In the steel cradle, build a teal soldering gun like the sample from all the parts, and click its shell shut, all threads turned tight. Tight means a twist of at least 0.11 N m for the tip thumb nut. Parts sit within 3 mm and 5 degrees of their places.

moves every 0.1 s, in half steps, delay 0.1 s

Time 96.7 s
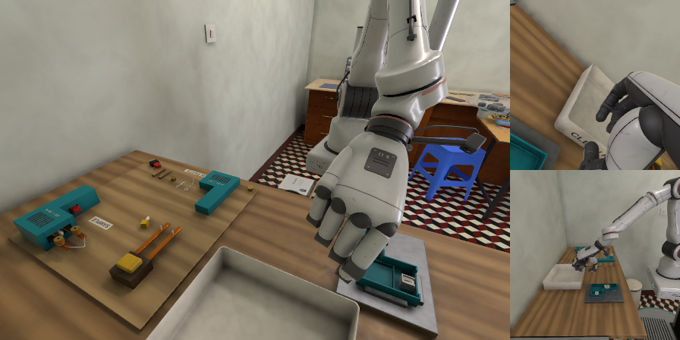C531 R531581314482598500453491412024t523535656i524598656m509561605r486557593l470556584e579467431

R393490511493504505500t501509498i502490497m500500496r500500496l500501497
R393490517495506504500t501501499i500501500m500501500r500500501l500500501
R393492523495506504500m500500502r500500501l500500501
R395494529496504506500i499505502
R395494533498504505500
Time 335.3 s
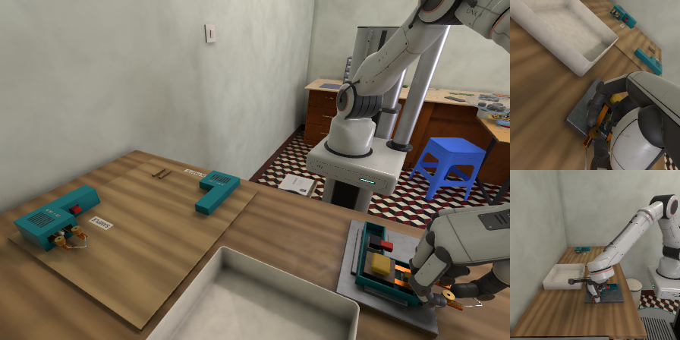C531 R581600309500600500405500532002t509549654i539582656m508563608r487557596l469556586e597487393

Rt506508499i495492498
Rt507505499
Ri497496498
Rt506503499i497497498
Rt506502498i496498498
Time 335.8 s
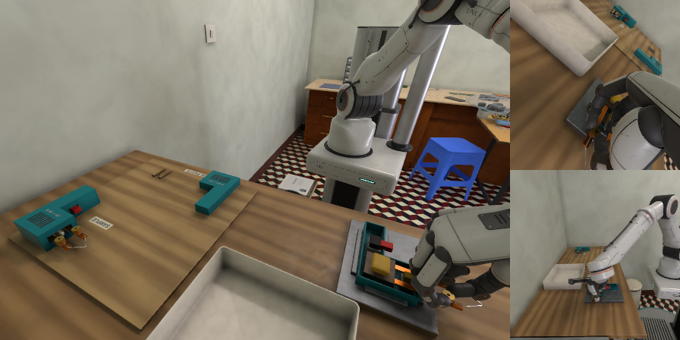C531 R581600309500600500405500532000t513554654i536577656m508563608r487557596l469556586e597487393

Rt507502498i495498498
Rt509502498i495498498
Rt509503498i495497497
Rt510503498i496497498
Ri497496497
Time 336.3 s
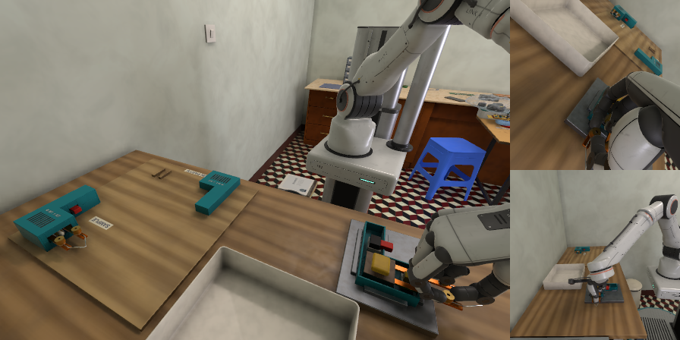C531 R580600309500600500405500532000t518551654i529581656m508563608r487557596l469556586e597487393

Rt506505498
Rt504502498i499498498
Rt503497500i499503500
Rt503494500i500506500
hold
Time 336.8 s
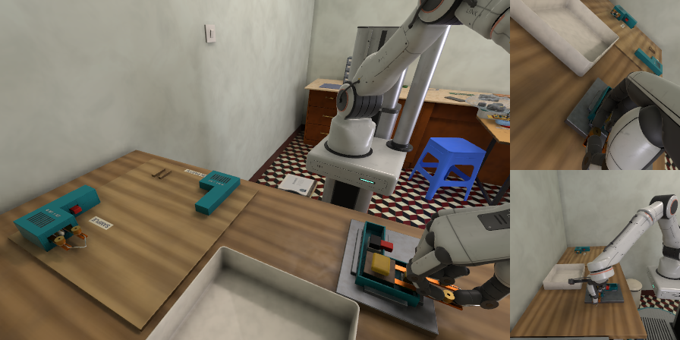C531 R580600308500600500405500532005t523547654i526583656m508563608r487557596l469556586e597487393

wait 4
Rt500501500i499501500m500499498r500500499
Rr499500498l501499499
Ri499501501
hold
R500496504
Rt500500501
hold
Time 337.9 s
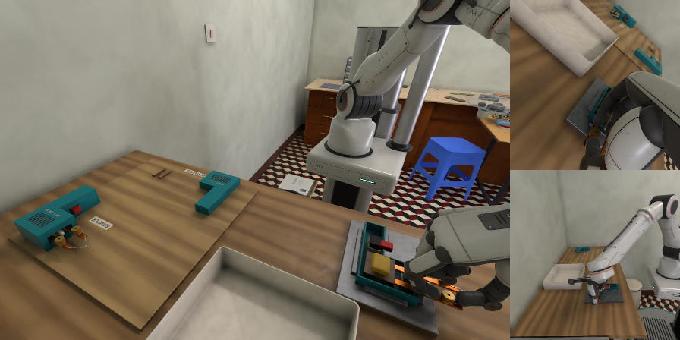C531 R580600309500600500405500532010t524544654i525589657m508562606r486557594l470556585e597487393

hold
Rt500504500i500496500
Rt500505500i500495500
Rt500505500i500494500
Rt500499500i500494500
Ri501494499
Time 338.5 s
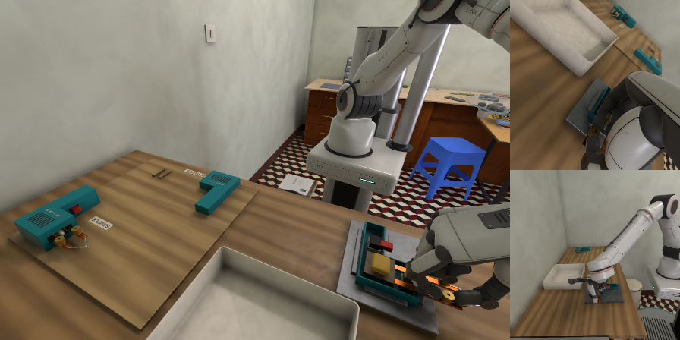C531 R581600309500600500405500532004t524548655i525584657m508562606r486557594l470556585e597487393

Rt501503498i501496497m500500499r500500499l500500499
Rt502511495i502492494m500500496r500500496l500500497
Rt502515494i502488493m500499495r500500496l501500496
Rt501511495i501491495m500500495r500500496l501501496
Ri501490496m500500495r500500496l501501496
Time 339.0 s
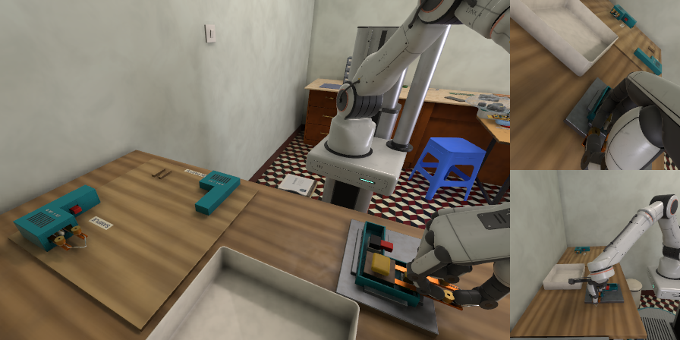C531 R581600309500600500405500532001t524549654i526581656m509561601r486557591l470556581e597487393

Rt502511496m500500496r500500496
Ri502489495m500500496r500501496l500501497
Rm500500496r500501496l500501497
Rt502512495i502488494m500500496r500501496l500501497
Rt502513494m500500496r500501496l500501497
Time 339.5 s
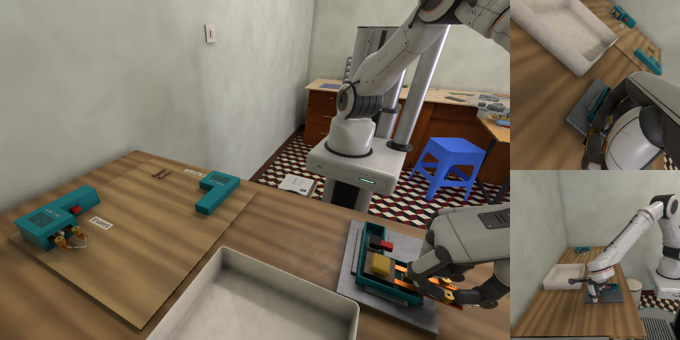C531 R581600309500600500405500532001t524549654i526581657m509562594r486558584l470558576e597487393

Ri502487493m500501497l500501497
Rm500501497r499502498
Ri503487493m500502498r499502498
Rt503514494
hold
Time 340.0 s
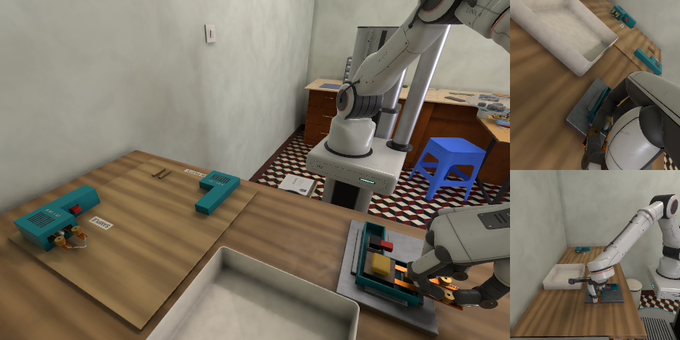C531 R581600309500600500405500532002t524549654i527581656m509564589r486560580l469559572e597487393

Rt503515493i502486492r500502499
hold
Rt502512495i501488494
Rt502509496i502491495m500500499l500501499
Rt502512495i502488494
R499498503500506500500
R499498503500512500500t502513494l501500500
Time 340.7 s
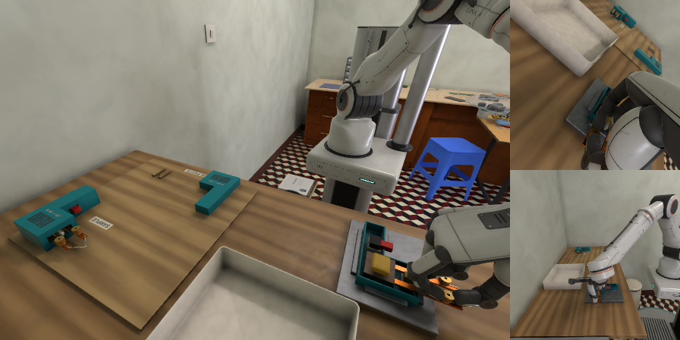C531 R581600309500600500405500532002t524549654i526581656m509564588r486562579l469560572e597487393

R501498502500514500500m500500501
R501498502500512500500t503514494i503487493
R499498503500512500500
R499498503500514500500i503486493
R499498503500514500500t503514493
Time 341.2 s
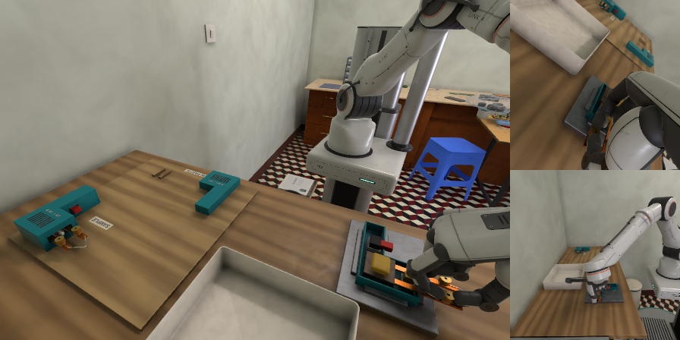C531 R581600309500600500410499543002t524549654i527581656m509564589r486562579l469560572e597489391

R499498503499512498500
R501498502499512498500
R501498502500512500500
R499498503500512500500
R499496503500514500500
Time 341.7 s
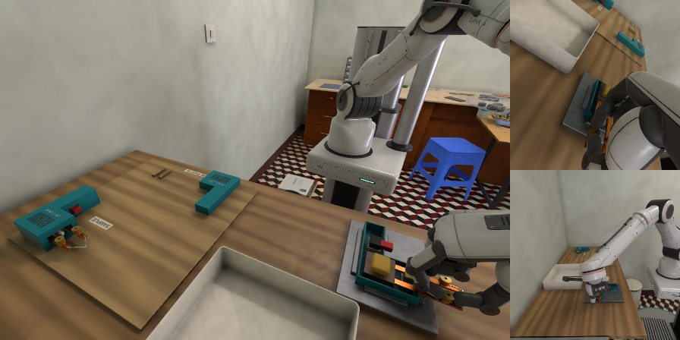C531 R581600309500600500415500553002t523550654i527581656m509564589r486562579l469560572e596492388

R501498502500514500500
R501498502500512500500
R501496502499512498500t504516493i501485492
R499498503499512498500i502485492
R499498503500512500500
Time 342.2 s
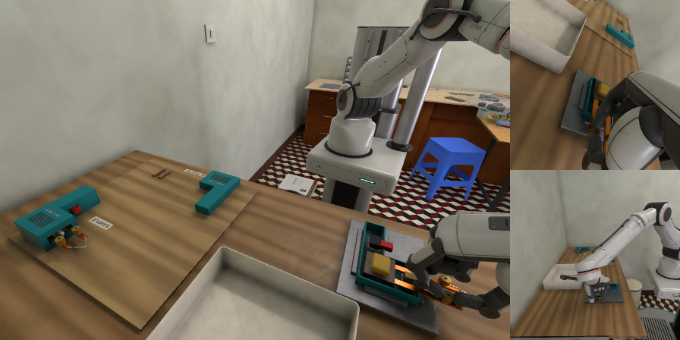C531 R581600309500600500424500565001t523550654i526581656m509564589r486562579l469560572e596495385

R501498502500512500500t505516493
R501498502500512500500
R499498503499512498500
R499498503499514498500
R499498503500514500500
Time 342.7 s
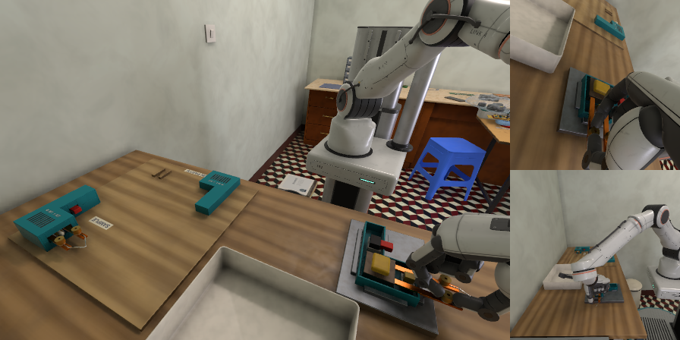C531 R581600309500600500431500572001t523550654i528581656m509564589r486562579l469560572e595497384

R499498503500512500500
R501496502500512500500
R501498502500512500500
R499498503499512498500
R499498503499510498500
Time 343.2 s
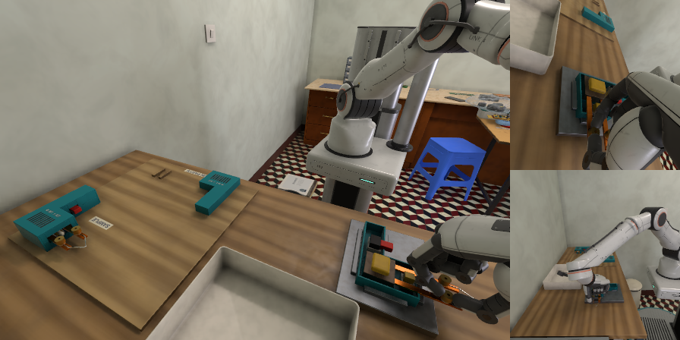C531 R581600309499600500440499580001t523550654i528580656m509564589r486562579l469560572e594499382

R499498503500506500500
R499498503500504500500
R499498503500498500500t507516493
hold
hold
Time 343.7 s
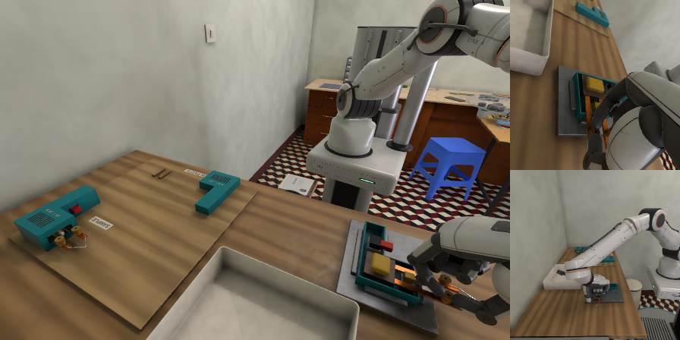C531 R581600309500600501443499582000t522550654i528580656m509564589r486562579l469560572e594500381

hold
hold
R499498503499494498500
R499498503499488498500
R500498504500486500500t508516492
R499498503498486501500
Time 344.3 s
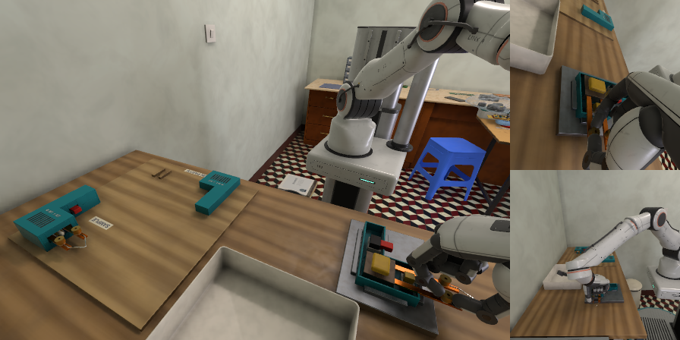C531 R581600309500600501438500578001t523550654i528580656m509564589r486562579l469560572e594499382

R501498502498490501500
hold
R500498504
R500498506
R503498507
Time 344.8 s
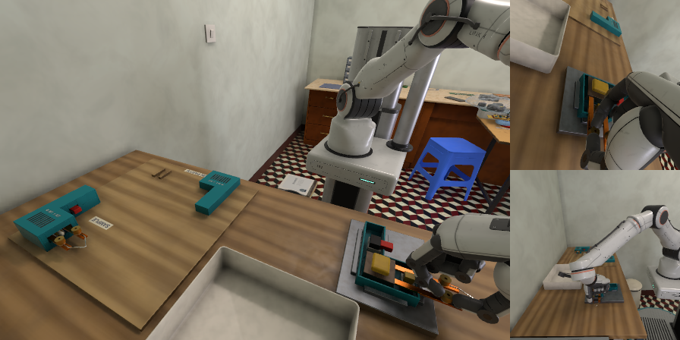C531 R581600309500600500433500574001t526550654i528580656m509564589r486562579l469560572e595497383

R503498507
hold
R500498504
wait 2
Rt502508497i500493497
Rt501500500i500499500
Rt500499500i500501500
Rt500499500i500501500
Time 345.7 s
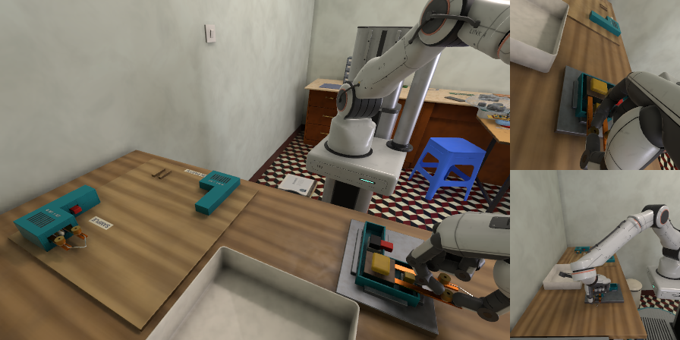C531 R582600310500600500433500575003t525548654i528581657m509564589r486562579l469560572e595497384

Rt500499499i500502499
Rt500498499i500503499
Rt500494500i499508500m500499506r500497504l501498505
Ri498507501m500499508r500498504l500498504
Rt500498501m500500508r500497509l501497508
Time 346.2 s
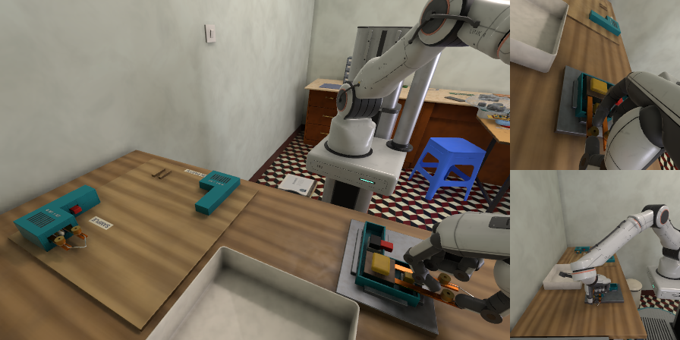C531 R582600310500600500434500575011t525544654i527588656m509563593r486560582l469558574e595497384

Rt499501501i498501500m500500508r500499505l500499505
Rm500499507l500500504
Rm500499506r500500503l500500502
Rm500500503l501500502
Rr500500503l501500502
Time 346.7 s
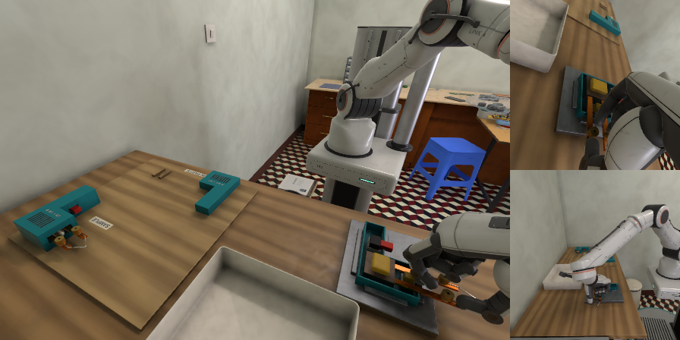C531 R582600310500600500434500575012t524543655i525590657m509562604r486558589l469557581e595497384

Rm500500501r500500503l501500502
R499498503500498500500
R498498501500496500500r500499502l500499501
R497496499500488500500l500499501
R498496501500478500500
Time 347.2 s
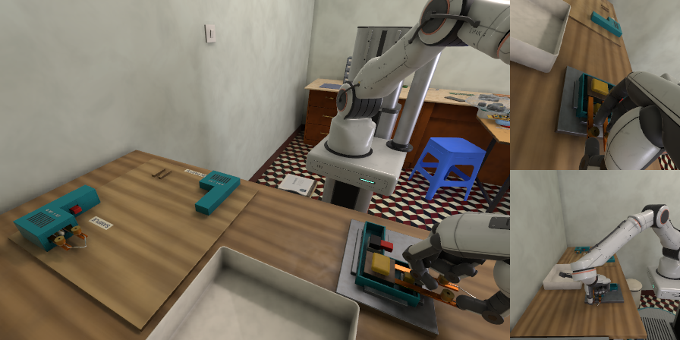C531 R581600309500600500432500573011t524543655i525590657m509562605r486557593l469556584e595496384

R499498503500470500500
R499498503500466500500
R499498503500464500500l501500500
R499496503500464500500
R499496503498466501500
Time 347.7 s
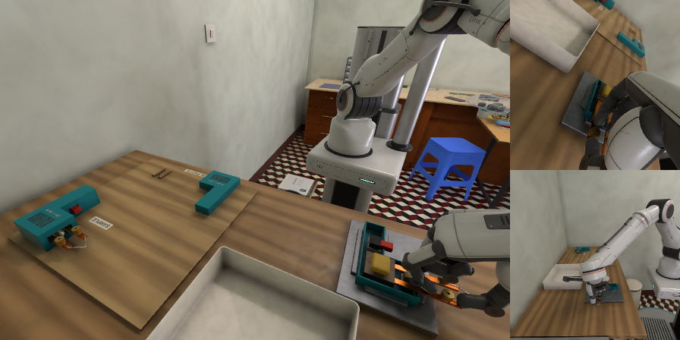C531 R581600309501600501411500546011t524543655i525590657m509562605r486557594l470556584e597490390

R499496503498472501500
R500496504500478500500
R499498503501484502500
R499498503498492501500
hold
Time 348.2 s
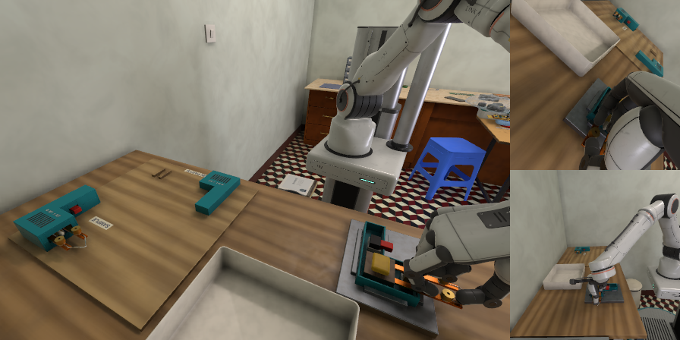C531 R581600309500600501404500528011t524543655i525590657m509562605r486557594l470556584e597486395

R499498503500500500500
hold
hold
Rt500505500i500495500
hold
Ri500495500
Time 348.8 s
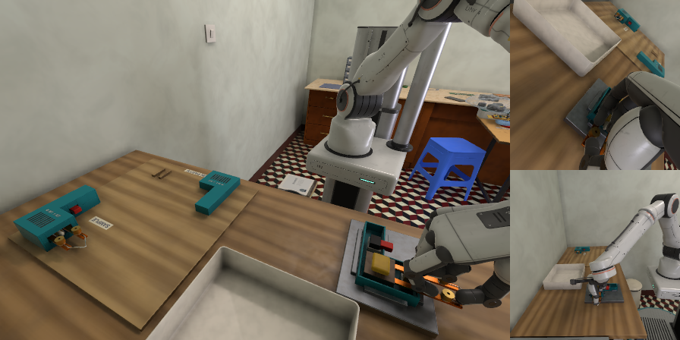C531 R581600309500600501404500528008t524546655i525588657m509562605r486557594l470556584e597486394

Rt500498500i501495500
Ri501495500
Ri501494500
Rt500501499i500499499
Rt500505498i500497497m500500498r500500498l500500498
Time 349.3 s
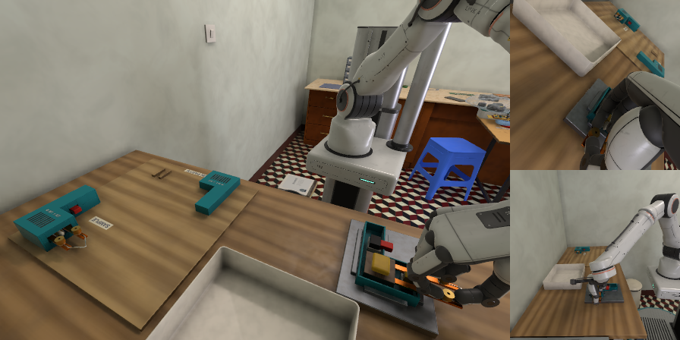C531 R581600309500600501404500528005t524545655i526582658m509562605r486557594l470556584e597486395

Rt501507497i501495496m500499495r500500496l501500496
Rt501504499i501497499r500500496
Ri501496499m500500495r500500496l501501496
Rt500503499m500500495r500500496l501501496
Rt500504499i500495498r500500496
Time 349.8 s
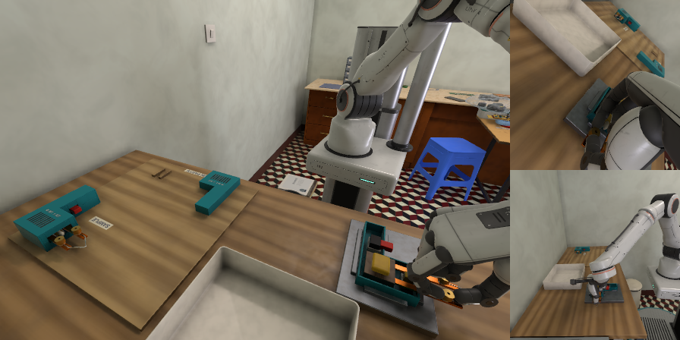C531 R581600309500600501404500528003t524548654i526582657m509561598r486557588l470557579e597486394

Rm500500496r500501496l500501497
Rm500500496r499501496l500501497
Rt501505498m500500496r499501496l500501497
Rm500501496l500501497
Ri501495498r500502498l500501498
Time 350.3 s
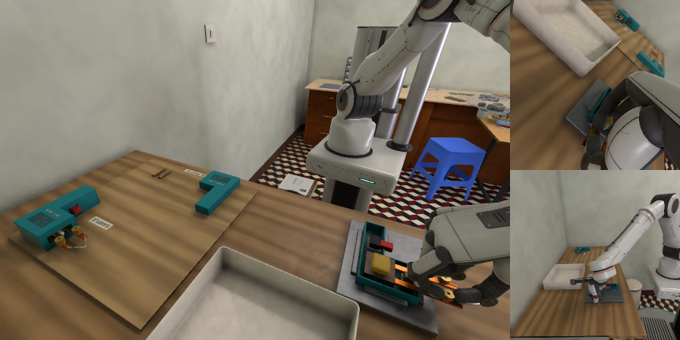C531 R581600309500600501404500528002t524548654i526581657m509561592r486558582l470558574e597486394

Rm500502498r500502498
Rt501505498l500501499
Ri501494497r499502499
Rt501506498m500501499
hold
Rr500501499
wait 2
Rt501506497i501493497
R498498501t501507497
hold
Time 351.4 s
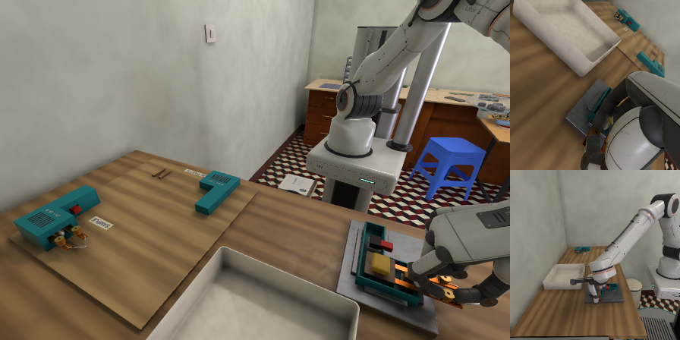C531 R581600309500600501404500528003t524548654i526581656m509564589r486561579l469560572e597486394

R498498501
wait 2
Rt501508497i502492496m500500501
Rt502513494i503487493r500500501l501499501
Rt502514494
Rt502515494i502487493r499500500
Rt502512496i501489495m500500499l500501499
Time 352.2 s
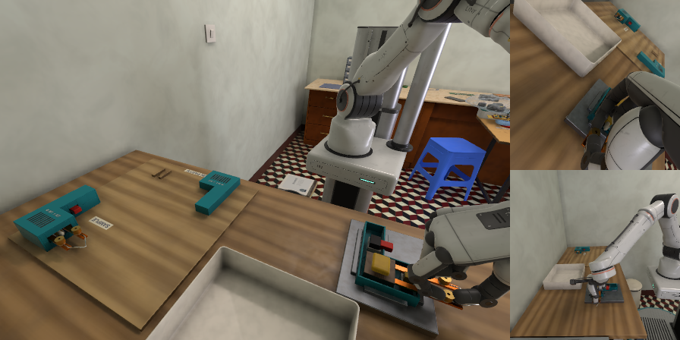C531 R581600309500600501404500528002t524549654i526580656m509564589r485561580l469560572e597486394

Rr500501499
Rt502512495
R501498502500506500500t502510495i502490495
R501498502500512500500t502512495i502489494
R499498503500512500500t502511496i502489495
R499498503500512500500t502507497i501493497r500500499
R499498503500514500500
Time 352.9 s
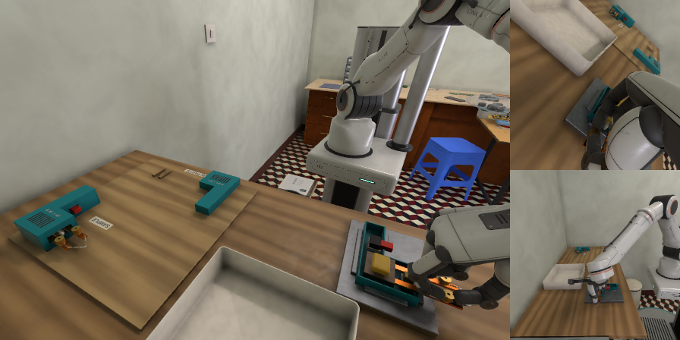C531 R581600309500600501406499534002t524549654i527581657m509564589r486562579l468560572e597488393

R501498502499514498500
R501498502499512498500t502508497
R501498502500512500500
R501498502500512500500
R499498503500514500500t502509497i500492496
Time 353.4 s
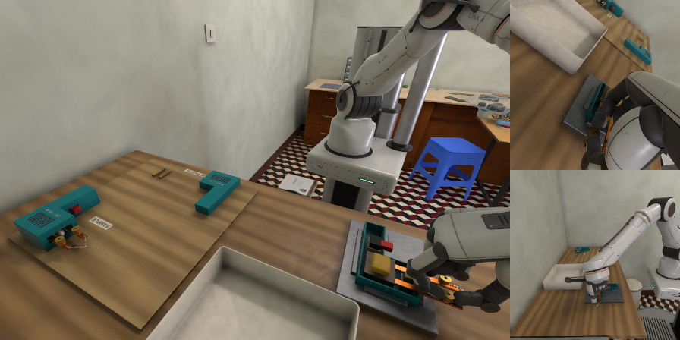C531 R581600309500600501411500545003t524548654i527581657m509564589r486561579l468560572e597490390

R499498503500514500500t503510496i501490495r499500500
R501498502500512500500i501491496
R501498502500512500500t503509496i502492496
R501498502500512500500
R501498502500512500500
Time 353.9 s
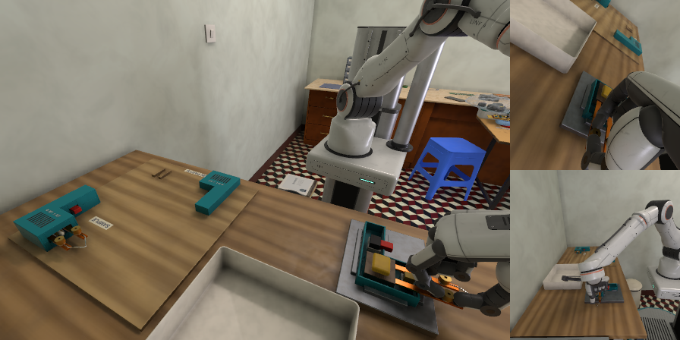C531 R581600309500600501417500556002t524549654i526581657m509564589r485561579l468560572e596493388

R499498503499514498500t502507497i501493496
R499498503499514498500
R501498502500512500500
R501498502500512500500
R501498502500514500500
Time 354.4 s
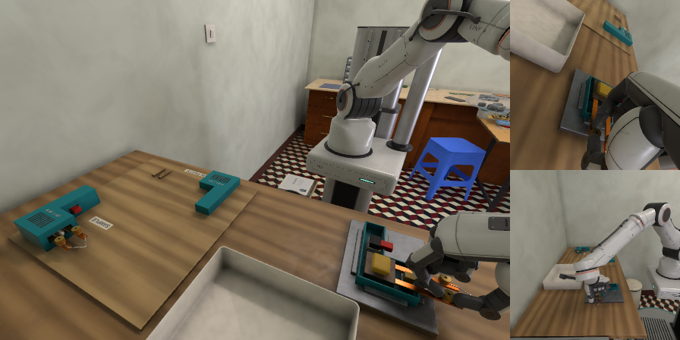C531 R581600309500600501425500566002t524549654i526581656m509564589r485561579l468560572e595496385

R501498502500512500500
R501498502500512500500
R499498503500514500500t503508497i501492496
R499498503500512500500t503510496i501490495
R501498502500512500500
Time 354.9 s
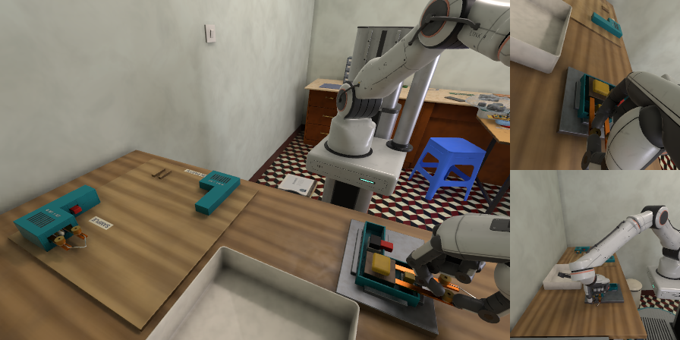C531 R581600309500600501433499575002t524549654i526581656m509564589r485561579l468560572e595498383

R501498504499512498500t503512495i502489495
R499498503500498500500t504513495i502488494
hold
hold
hold
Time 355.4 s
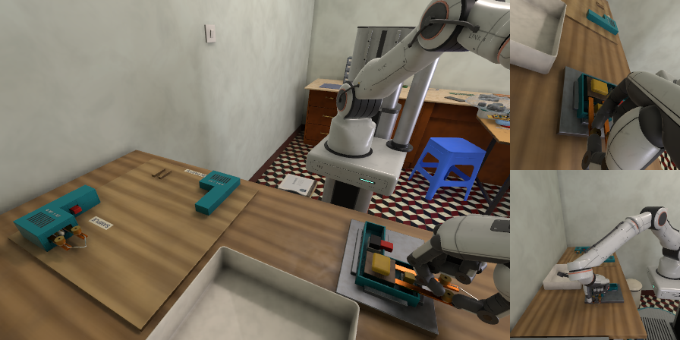C531 R581600309500600501436499577001t523550654i526580656m509564589r485561579l468560572e594499382

hold
R501498502500506500500t504514494i502487493
R501498502500510500500t504516493i503485492
hold
hold
hold
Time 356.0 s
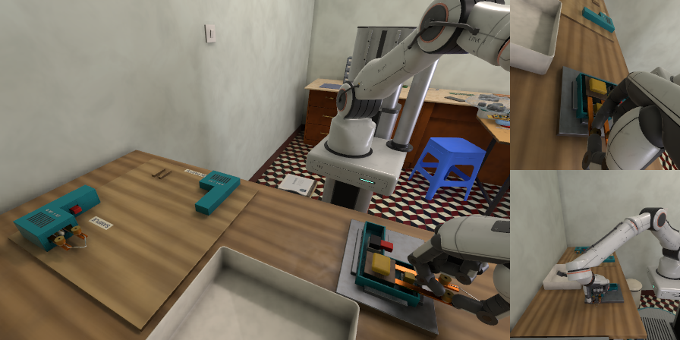C531 R581600309500600501439499579001t523550654i526580656m509564589r485561579l468560572e594500381

R500498504500496500500
R500498504500488500500
R499498503500484500500
R499498503500486500500
R499498503498492501500
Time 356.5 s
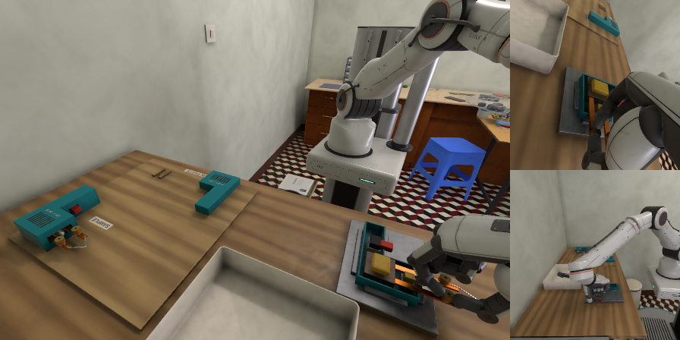C531 R581600309500600501432499573001t524550654i526580656m509564589r485561579l468560572e595498383

hold
R501498504
R502498506
hold
R500498506
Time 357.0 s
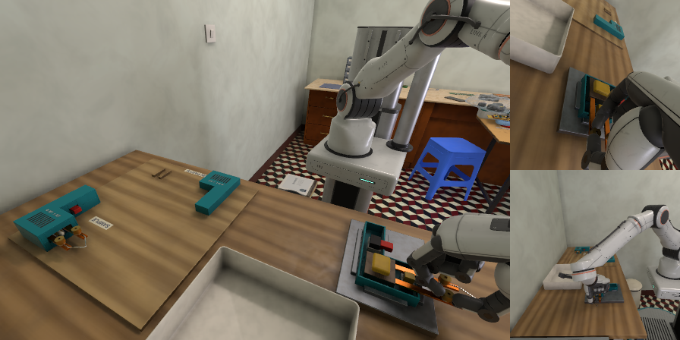C531 R581600309499600501431499572001t524550654i526580656m509564589r485561579l468560572e595497384

R500498506
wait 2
Rt503512495i502489495
Rt501504498i501496498
Rt500499500i500501500
Rt500499500
Rt500499500i499502500
Rt500498500i499502500
Rt500495500i499507500m500499503r500499502l500499502
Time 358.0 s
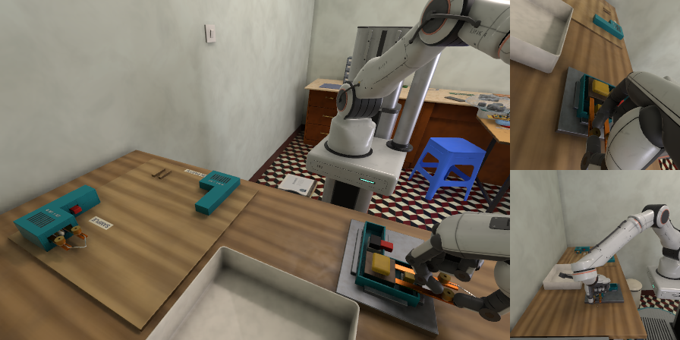C531 R581600309499600501431499572005t524547654i526582656m509564589r485561579l468560572e595496384

Rt500493500i499507500m500499508l501496504
Rt501496500m500499508r500497508l501498506
Rt501500500m500500509r500498505l502498508
Rm500499508r501496506
Rt500502500m500498506r501497505l501499506
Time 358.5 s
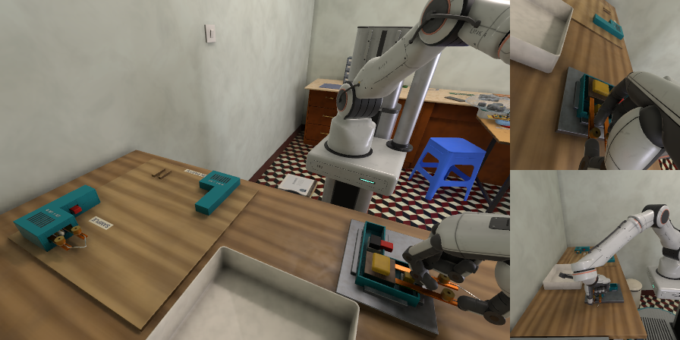C531 R581600309499600501431499572013t524542654i525590657m509563600r486558586l469556580e595496384

Rm500500503l500500503
Rm500500502r500500503l500500502
Rr500501502
hold
R501496504499496498500r499501502l501500501
R501496504499492498500
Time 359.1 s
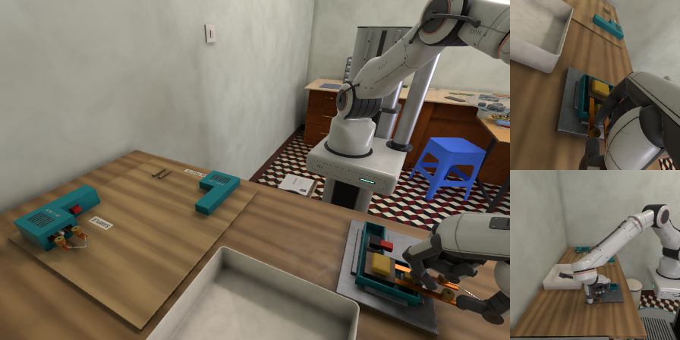C531 R581600309500600501430499572011t524543654i525590657m509561605r486556592l469556584e595496384

R501496504499484498500
R499498503500478500500
R499496503498470501500r500501500
R499498503498466501500
R499496503500466500500
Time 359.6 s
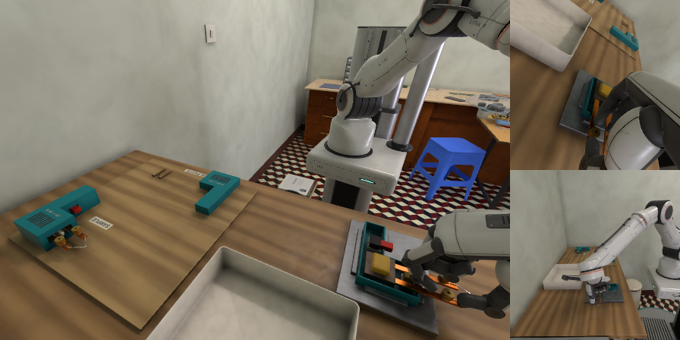C531 R581600310501600500417500556011t524543654i525590657m509561605r486557594l470556585e596492388

R499498503500466500500
R499498503498470501500
R499496503498476501500
R499496503501484502500
R501498502500490500500
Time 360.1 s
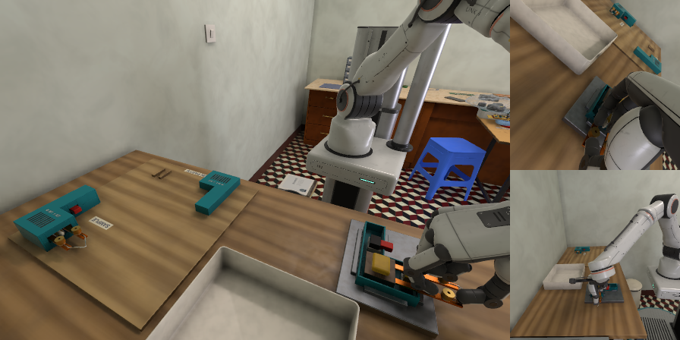C531 R581600310500600501405500530011t524543654i525590657m509561605r486557594l470556585e597486394

R501500502500494500500
hold
R499496503
hold
Rt500502500i500497500
Rt500505500i501495500
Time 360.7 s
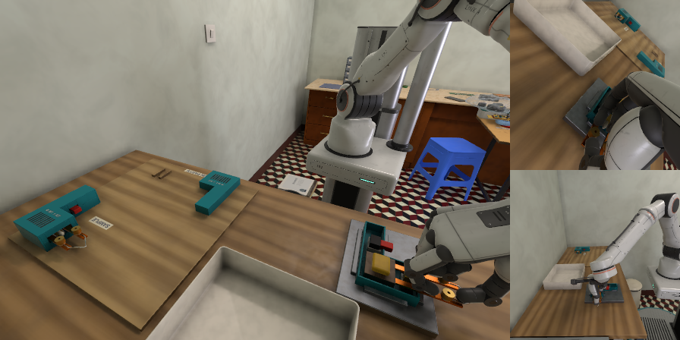C531 R581600310500600501404500527011t524543654i525590657m509561605r486557594l470556585e597486395

Ri501495500
Ri501495500
Rt500497500i500495500
Rt500497500i500495500
Rt500500499i500499499
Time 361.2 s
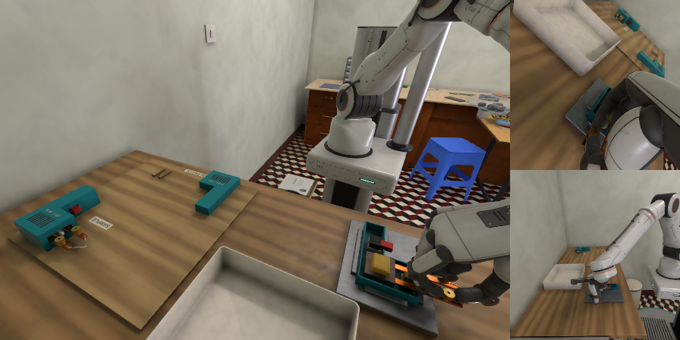C531 R581600310500600501404500528006t524545654i525583657m509561605r486557594l470556585e597486395

Rt501505499i501497498m500501498r500500498l500500498
Rt501507498i501494496m500500495r500500496l501500496
Rt500507498r500500496
Rt500507498i501493497m500500495r500500496l501501496
Rm500500496r500500496l501501496
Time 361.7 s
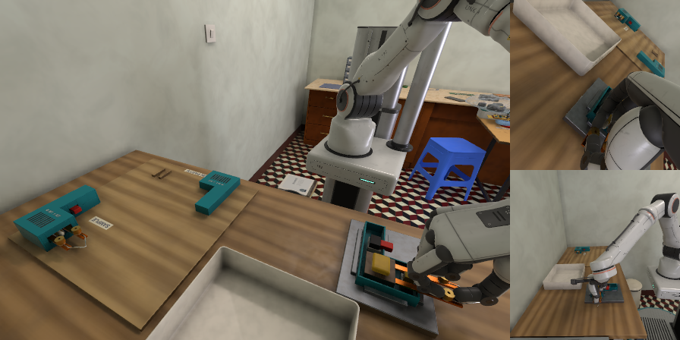C531 R581600310500600501404500528002t524548654i526582656m509561600r486557590l470556581e597486395

Ri501493497m500500496r500501496
Rm500500496r500501496l500501497
Rm500500496r500501496l500501497
Rm500500496r500501496l500501497
R500498500m500501496l500501497
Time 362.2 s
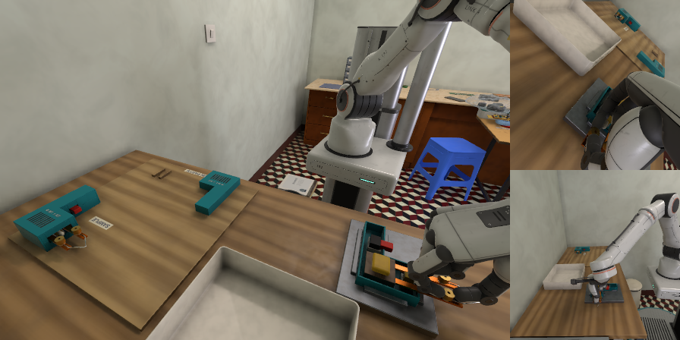C531 R581600310500600501404500528002t524549654i526582656m509562593r486558583l470558576e597486395

R497498499r499502498l500501497
R497498499
R497498499m500501499r499502498
hold
hold
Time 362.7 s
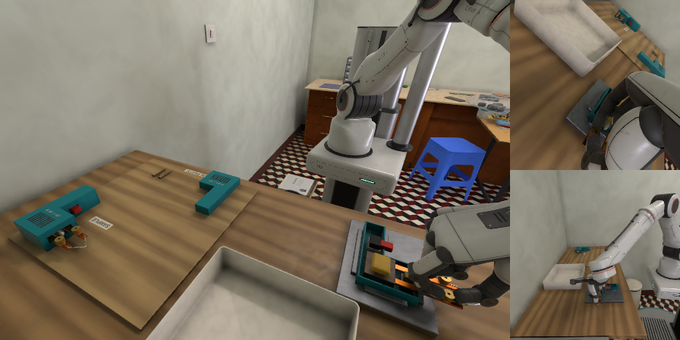C531 R581600309500600501404500528002t524549654i526581656m509564590r486560580l469559573e597486394

hold
Rt502510496i502489495m500500501r500501500l500500501
Rt502515493i503485492
Rm499500500
Rt502516493i503484492m500500499l501500500
Rt503515494
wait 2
R501498502500506500500
R501498502500512500500
R501498502500514500500
